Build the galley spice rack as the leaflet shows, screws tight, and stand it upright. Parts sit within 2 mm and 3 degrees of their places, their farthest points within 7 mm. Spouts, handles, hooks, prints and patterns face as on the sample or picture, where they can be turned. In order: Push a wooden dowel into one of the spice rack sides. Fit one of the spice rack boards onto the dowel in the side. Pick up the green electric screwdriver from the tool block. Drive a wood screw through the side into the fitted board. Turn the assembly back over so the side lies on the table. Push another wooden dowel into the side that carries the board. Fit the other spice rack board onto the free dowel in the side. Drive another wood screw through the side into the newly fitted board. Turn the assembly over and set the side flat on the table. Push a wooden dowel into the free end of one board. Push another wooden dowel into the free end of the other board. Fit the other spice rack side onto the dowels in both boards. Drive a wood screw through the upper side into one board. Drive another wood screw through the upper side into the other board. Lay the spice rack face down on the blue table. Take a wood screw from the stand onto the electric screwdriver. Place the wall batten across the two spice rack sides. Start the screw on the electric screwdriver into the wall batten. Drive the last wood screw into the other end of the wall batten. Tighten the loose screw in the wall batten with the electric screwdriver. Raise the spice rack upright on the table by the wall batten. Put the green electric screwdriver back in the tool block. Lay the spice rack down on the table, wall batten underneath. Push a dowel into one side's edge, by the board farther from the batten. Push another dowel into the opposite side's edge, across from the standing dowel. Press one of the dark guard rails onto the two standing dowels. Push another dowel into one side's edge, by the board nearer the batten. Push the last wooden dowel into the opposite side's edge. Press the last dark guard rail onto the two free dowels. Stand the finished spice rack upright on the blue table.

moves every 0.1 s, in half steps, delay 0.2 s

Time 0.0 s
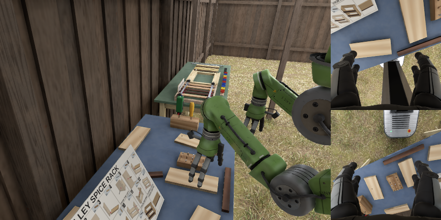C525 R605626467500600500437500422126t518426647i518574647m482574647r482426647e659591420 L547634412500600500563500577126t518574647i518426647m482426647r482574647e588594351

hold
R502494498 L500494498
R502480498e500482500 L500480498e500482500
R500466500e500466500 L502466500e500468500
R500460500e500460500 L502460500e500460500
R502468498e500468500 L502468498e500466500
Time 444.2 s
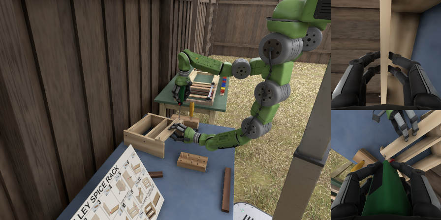C525 R531627566495600501413496452018t520484644i518518645m482518645r482482645e608573549 L517667536412500547500600500008t518509645i518485646m482485646r482509645e606614463

R502488500
R502472500
R500460500
R502470500
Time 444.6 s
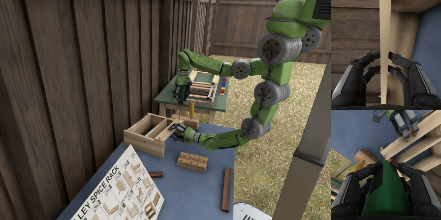C525 R531626566496600501413497451018t520484645i518518645m482518646r482482645e608574549 L517667537412500547500600500008t518508645i518485646m482485646r482508644e607614462

hold
hold
hold
hold
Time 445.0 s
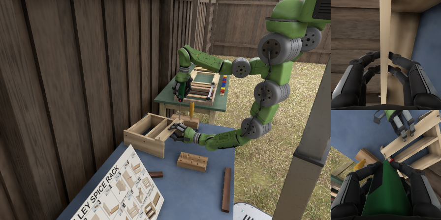C525 R531622566495600501413496452018t520484645i518518645m482518646r482482645e608572549 L517667536412500547500600500008t518509645i518485646m482485646r482509645e607614462

hold
R500498500
hold
R500498500
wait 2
L504502498
L504494498
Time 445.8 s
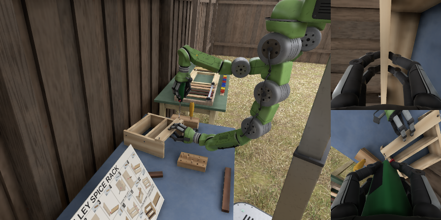C525 R530622566495600501413497452018t520484645i518518645m482518646r482482645e608572549 L517667536412500547500600500008t518509645i518485646m482485646r482509645e607614462

L502492496
L502494494
hold
hold
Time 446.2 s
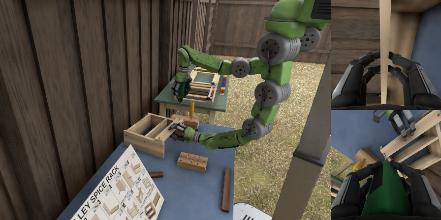C525 R530622566495600501413497452018t520484645i518518645m482518646r482482645e608572549 L517666536412502547502600499008t518509645i518485646m482485646r482509645e608614461

L502500500
L502502500
L502506500
L502510500
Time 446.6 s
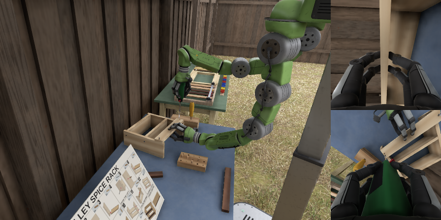C525 R530622566495600501413497452018t520484645i518518645m482518646r482482645e608572549 L517666536412502547502600499008t518509645i518485646m482485646r482509645e608614460

L504510498
L504512498
R502498500
hold
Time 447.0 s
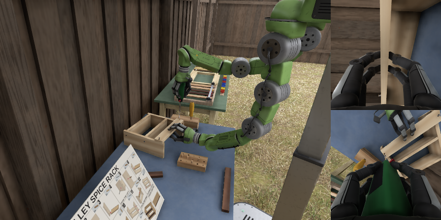C525 R530622566495600501413497452018t520484645i518518645m482518646r482482645e608572549 L517667536412501547501600500008t518509645i518485646m482485646r482509645e607614462

hold
R502502500500500498500
R504508500
R502512500500500498500
R502514500
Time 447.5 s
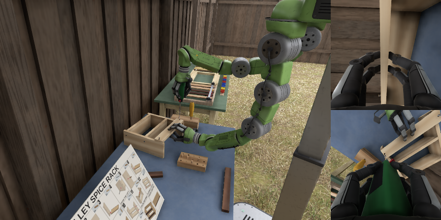C525 R531622566496600501413497452018t520484645i518518645m482518646r482482645e608572549 L517667536412500547500600500008t518509645i518485646m482485646r482508645e607614462

hold
hold
R500496500
hold
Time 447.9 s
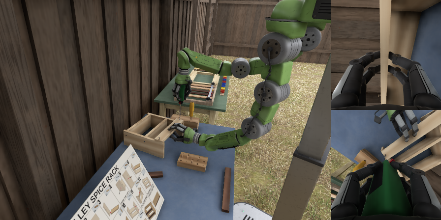C525 R531625566497600501413498452018t520484645i518518645m482518646r482482645e608572549 L517667536412500547500600500008t518508645i518485646m482485646r482508645e607614462

R502500500
R502506500
R502514500
R502516500
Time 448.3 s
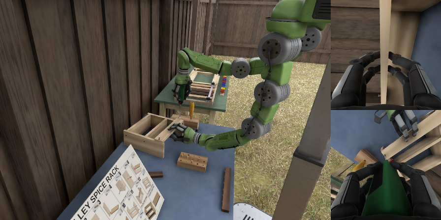C525 R531625566497600501413498452018t520484645i518518645m482518646r482482645e608573549 L517667536412500547500600500008t518508645i518485646m482485646r482508645e607614462

R502514500
R502510500
R504512500
R504514500
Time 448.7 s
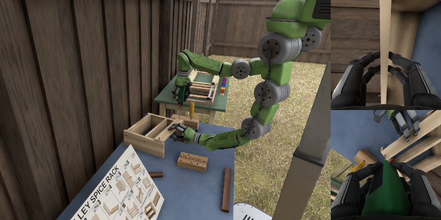C525 R531628566496600502413497452018t520484644i518518645m482518646r482482645e608574549 L517667536412500547500600500008t518509645i518485646m482485646r482509645e607614462

R504516502500502498500
R504516500
R504518500
hold
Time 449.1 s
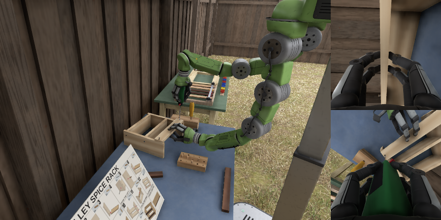C525 R531628566496600502412497452018t520484644i518518645m482518645r482482645e608573549 L517667536412500547500600500008t518509645i518485646m482485646r482509645e607614463

R506520502
hold
R504522500
R504522500
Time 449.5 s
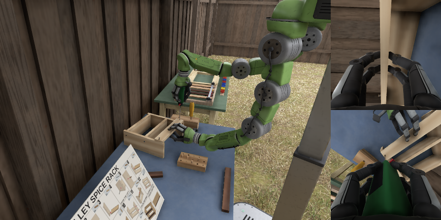C525 R531628566496600502412498452018t520484644i518518645m482518645r482482645e607573549 L517667536412500547500600500008t518509645i518485646m482485646r482509645e607614463

R506524500
hold
hold
hold
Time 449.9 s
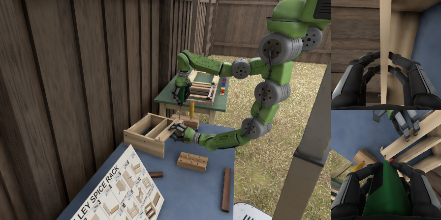C525 R531628566496600502412498452018t520484644i518518645m482518645r482482645e607573549 L517667536412500547500600500008t518509645i518485646m482485646r482509645e607614463

hold
hold
R504522502
R504530502
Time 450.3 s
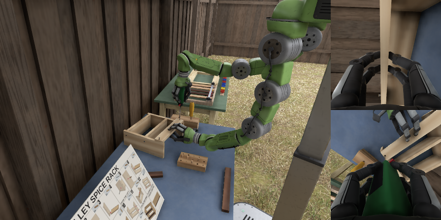C525 R531629566496600502412498452018t520484644i518518645m482518645r482482645e608574549 L517667536412500547500600500008t518509645i518485646m482485646r482509645e607614463

R504538502
R506542500
R508544501
R506544502
